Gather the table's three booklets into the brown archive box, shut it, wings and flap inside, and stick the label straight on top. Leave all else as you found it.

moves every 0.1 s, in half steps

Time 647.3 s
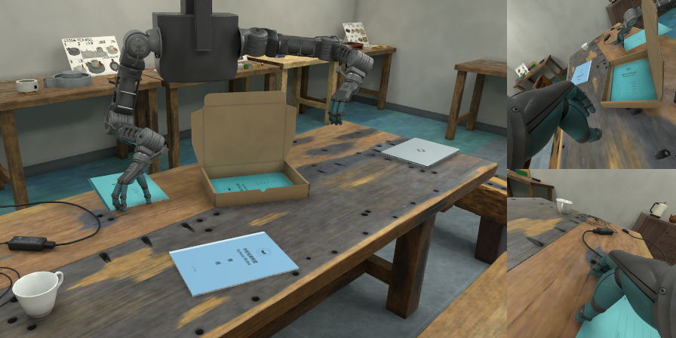C522 R407671595518595475428495431079t516501626i521594626m504596625r487600621e367636702 L580613661500600500561500579034t515478625i521429626m504429625r487428621e584565766

R493464496494490495500t499494498i500507499m500503500
R472464513488478487500
R464478526485472484500
R473494523491482490500t500498500m500501500
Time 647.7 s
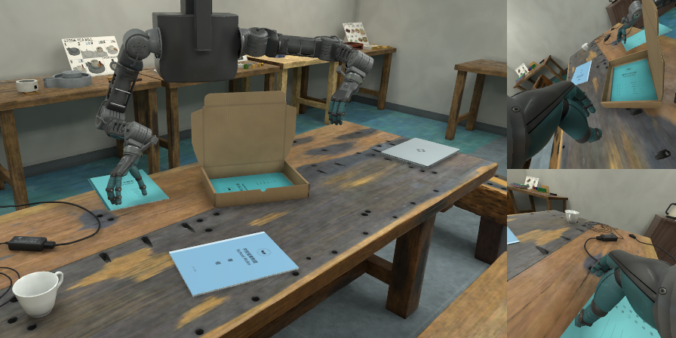C522 R402665598530591471439495421090t515495624i521600626m504599625r487600621e357634708 L579613661500600500561500579034t515478625i521429626m504429625r487428621e584565766

hold
hold
hold
R498500501
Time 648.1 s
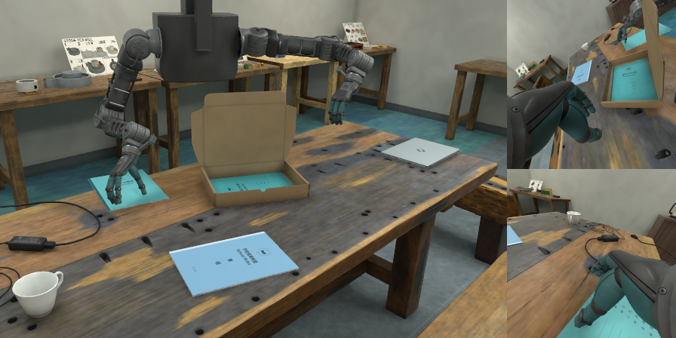C522 R402665598530591471439495421090t515494624i521600626m504599625r487600621e355633710 L580612661500600500561500579034t515478625i521429626m504429625r487428621e584565766

hold
R498496501498496499500
R493492504494492495500t500502500i500498500m500498500r500496500
R472492525484480490500t500512500i500489500m500488500r500487500
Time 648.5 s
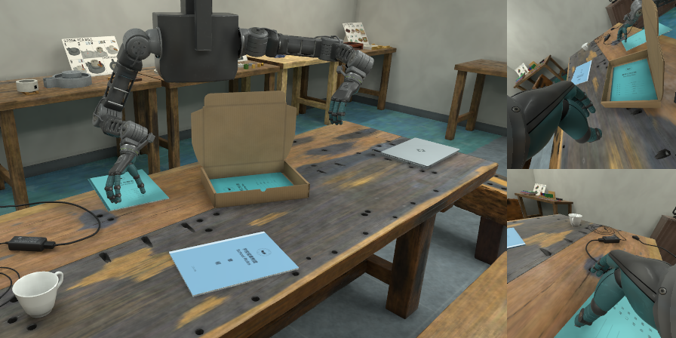C522 R402664599534589469442494419087t515496625i521598626m504598625r487597621e353632711 L580612661500600500561500579034t515478625i521429626m504429625r487428621e584565766

R451494551474466485500i500489500m500488500r500487500
R438496571468458483500t500511500i500490500m500488500r500487500
R438496577464458484500t500511500i500489500m500488500r500487500
R441496583458462486500t500511500i500489500m500488500r500488500
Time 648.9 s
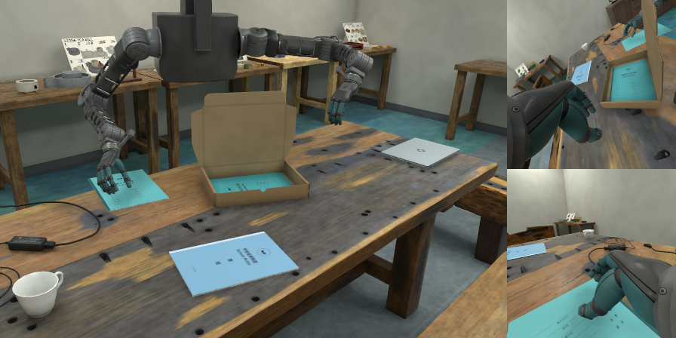C522 R390662612552576462466478409055t515511625i521582626m504581625r487579621e334619730 L579613661500600500561500579034t515478625i521429626m504429625r487428621e584565766

R443496586455466489500t500510500i500489500m500488500r500489500
R441496595452470492500t500509500i500489500m500495500r500495500
R439494602448474495500t500508500i500494500m500495500r500496500
R437494611445480498500t500503500i500496500e555486600
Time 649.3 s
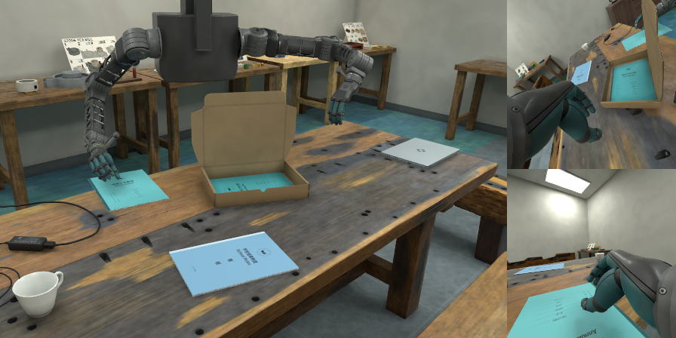C522 R378660632564558450483448416034t515522625i521571626m504571625r487571621e333608752 L579613661500600500561500579034t515478625i521429626m504429625r487428621e584565766

R440496619440484502500i500497500m500499500
R444500626437490505500t500507498i500494498m500498499
R447506627433496508500t500502500i500500499m500499500
R457524620430502511500i500502500
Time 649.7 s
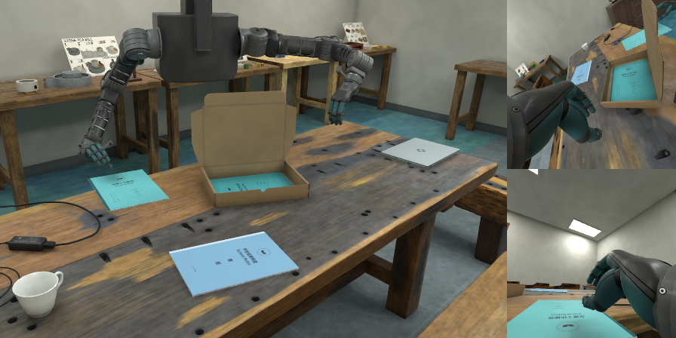C522 R366659657565534433490415447028t515526624i521568625m504570625r487570621e347609767 L580613661500600500561500579034t515478625i521429626m504429625r487428621e584565766

R474546608429508513500
R497566580434514516500e554568458
R516580552442518515500e532568432
R523572522455516511500e511558426
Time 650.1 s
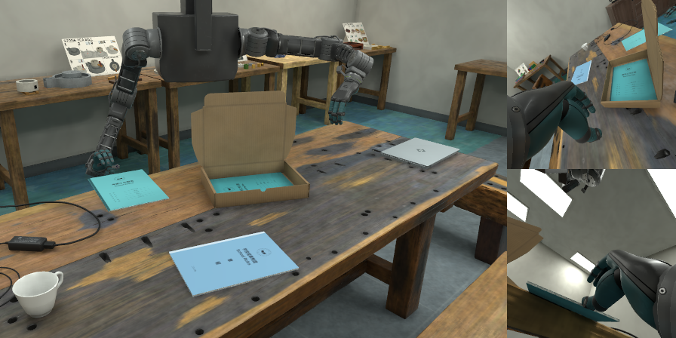C522 R365671672555507417497401490030t515524625i521569625m504570625r487570621e358620761 L580612661500600500561500579034t515478625i521429626m504429625r487428621e584565766

R521552506471512509500e502540439
R515530500487506504500e499522463
hold
R504504499501500502500
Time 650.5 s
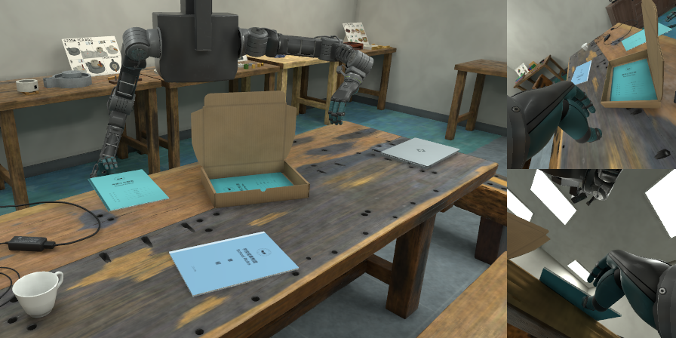C522 R367676672551500414499400500030t515524625i521569625m504570625r487570621e358626752 L580612661500600500561500579034t515478625i521429626m504429625r487428621e584565766

hold
R500502500500500500500
hold
hold
